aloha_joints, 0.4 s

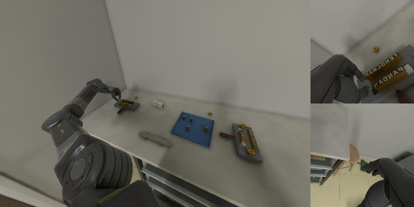R joints 5 80 46 130 -90 102 -147, 319 -387 242, 0 0 -100, 100 0 0, 96, tips 15 -12 123, 21 106 124, 4 106 125, -13 107 122, -28 104 102. L joints 120 114 -99 61 92 -55 -25, 215 842 73, 11 8 -99, -84 -53 -14, 2, tips 15 -35 124, 16 -59 125, 7 -45 63, -10 -42 56, -22 -42 51. Torso joints 244. Base. Head 56 32. Camera 82 75 501, 43 70 -57, 82 -57 -7
[2.093, 1.983, -1.731, 1.062, 1.601, -0.967, -0.435, 0.02, 0.015, -0.035, 0.124, 0.016, -0.059, 0.125, 0.007, -0.045, 0.063, -0.010, -0.042, 0.056, -0.022, -0.042, 0.051, 0.095, 1.399, 0.806, 2.264, -1.571, 1.785, -2.564, 1.00, 0.015, -0.012, 0.123, 0.021, 0.106, 0.124, 0.004, 0.106, 0.125, -0.013, 0.107, 0.122, -0.028, 0.104, 0.102, 0.244, 0.000, 0.000, 0.000, 0.969, 0.561]

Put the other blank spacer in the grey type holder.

[2.082, 1.995, -1.761, 1.084, 1.580, -0.932, -0.347, 0.00, 0.016, -0.048, 0.119, 0.018, -0.047, 0.120, 0.007, -0.045, 0.063, -0.010, -0.041, 0.057, -0.021, -0.041, 0.051, 0.095, 1.399, 0.806, 2.264, -1.571, 1.785, -2.564, 1.00, 0.015, -0.012, 0.123, 0.021, 0.106, 0.124, 0.004, 0.106, 0.125, -0.013, 0.107, 0.122, -0.028, 0.104, 0.102, 0.244, 0.000, 0.000, 0.000, 0.969, 0.561]
